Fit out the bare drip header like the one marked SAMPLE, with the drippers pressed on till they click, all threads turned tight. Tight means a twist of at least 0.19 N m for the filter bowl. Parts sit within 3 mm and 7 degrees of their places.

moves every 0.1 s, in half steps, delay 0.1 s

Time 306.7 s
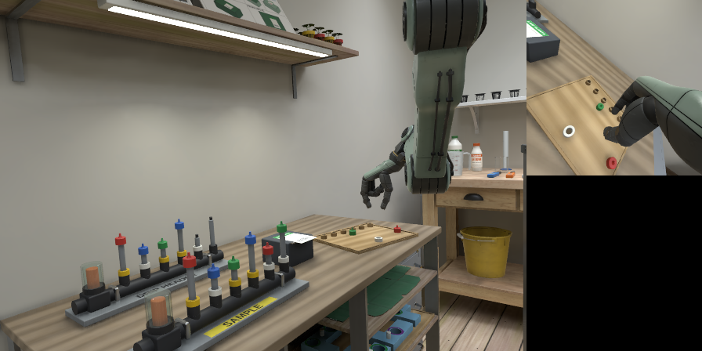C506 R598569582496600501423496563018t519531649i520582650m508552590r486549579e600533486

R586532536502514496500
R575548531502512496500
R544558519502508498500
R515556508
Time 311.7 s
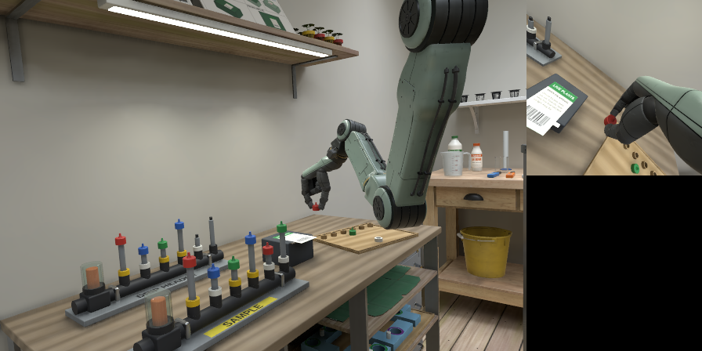C506 R536561557498600503426497568009t519536649i521574650m508554576r486551568e574549466

R400488458
R400488458
R400488458500498500500
R400490458
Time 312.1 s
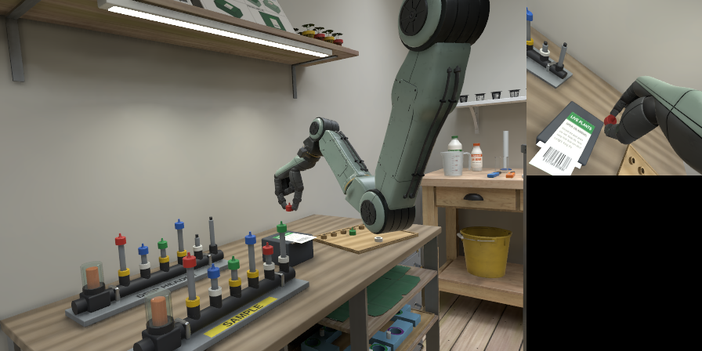C506 R514558547498600503426496567009t519536649i521574650m508554576r486551568e566550462

R400488458500498502500
R400488458
R400488458500498502500
R400488458
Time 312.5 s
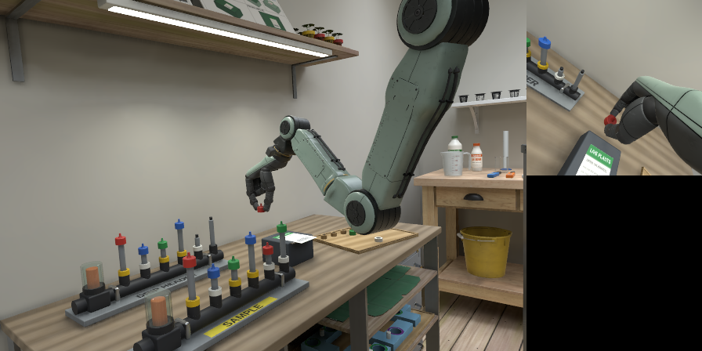C506 R491555538498600503425497566009t519536649i521574650m508554576r486551568e557549460

R402488458500498500500
R402488458500496500500
R400488458
R400490458
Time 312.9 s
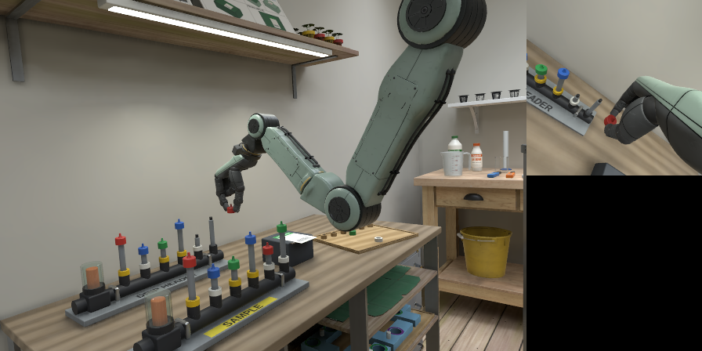C506 R469553528498600502424497565009t519536649i521574650m508554576r486551568e546546459

R404502459500498502500
R408522461
R435542472
R471554489
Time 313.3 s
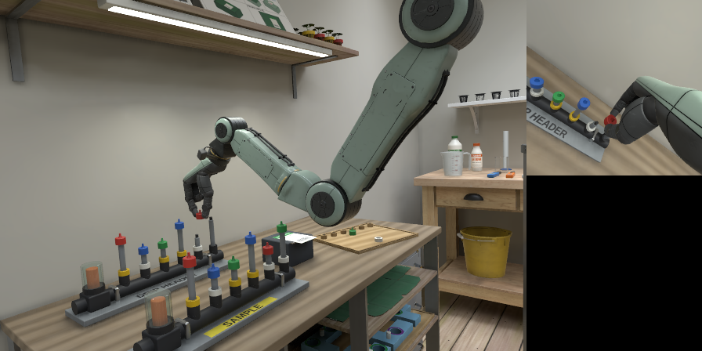C506 R448555519498600502423497564009t519536649i521574650m508554576r486551568e535542457

R494544497
R502518500
hold
hold
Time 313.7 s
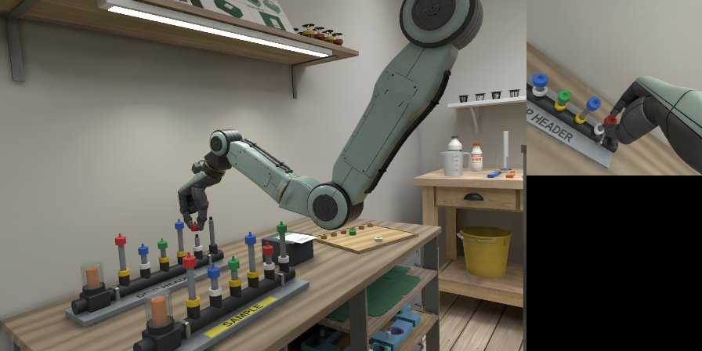C506 R446562519497600502423497564009t519536649i521574650m508554576r486551568e536543455

hold
hold
R502500500
R504500500
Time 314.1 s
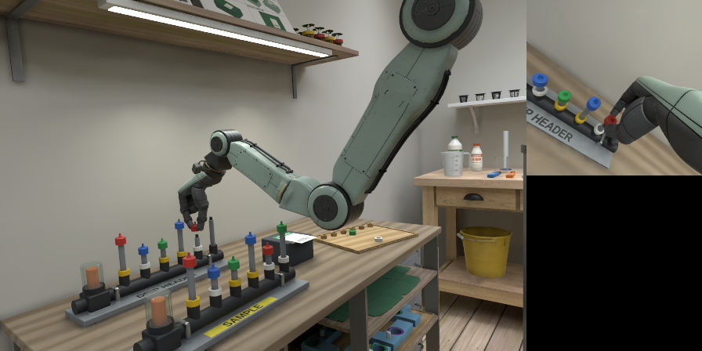C506 R446562519497600502423496564009t519536649i521574650m508554576r486551568e536543455

hold
hold
R500506502
R502512502
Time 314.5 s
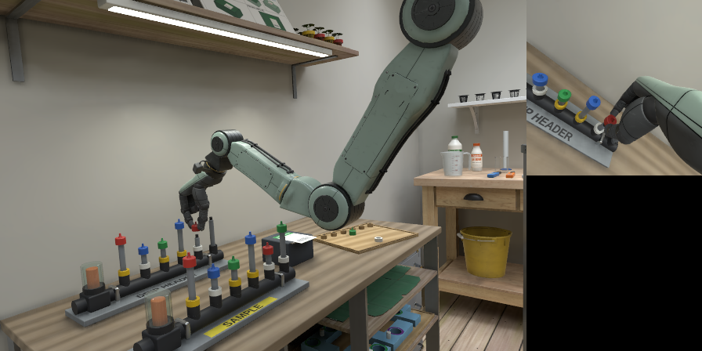C506 R447563519497600502423496564009t519536649i521574650m508554576r486551568e536543455

R502516502
R500516500
R500514500
R500510500
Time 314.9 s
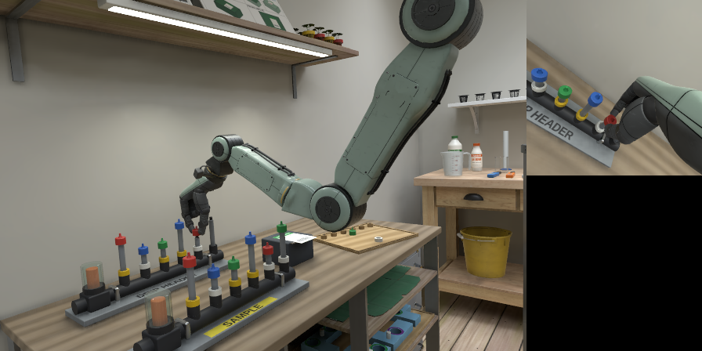C506 R447566519497600502423497564009t519536649i521574650m508554576r486551568e537544454

R500506500
hold
hold
hold
R500500500t501506499i501494499
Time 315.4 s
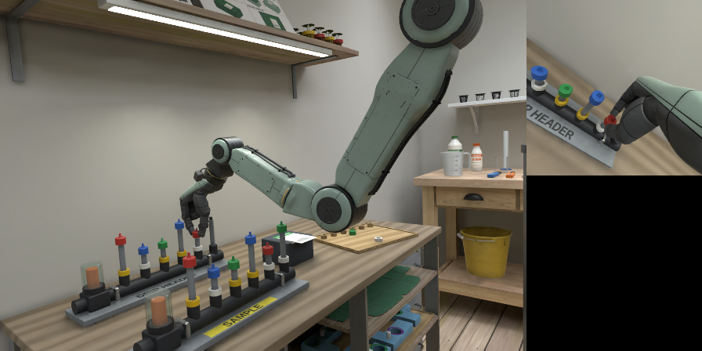C506 R447567519497600502423496564009t519536649i521574650m508554576r486551568e538544454

R500502500t500501500i500499500
Rt500499500i500501500
hold
Rt500499500i500501500
R500498500t500499500
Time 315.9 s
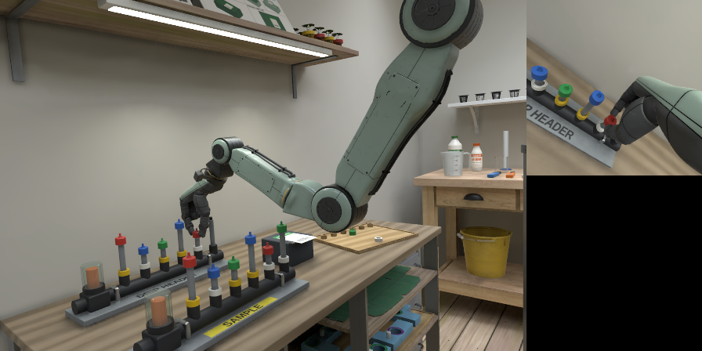C506 R447568519497600502423496564012t519534649i521576650m508554576r486551568e538544454

R500482500t500495500i499505500m500500501r500500501
R500468500m500501504r500498505
R500474500t500497500m500500506r500499506
Rm499499509r500499507
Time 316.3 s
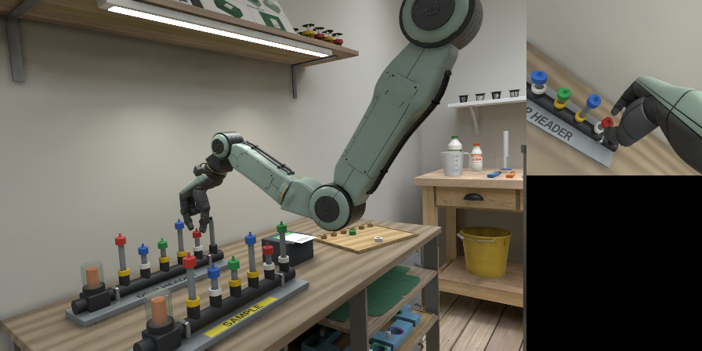C506 R447563519497600502423496564019t519530649i520581650m509554579r486550571e537543455

Rr500499506
Rm500500503r500498505
Rt500503500i500497500m500500504r500499503
R500502500t501506500i501494500
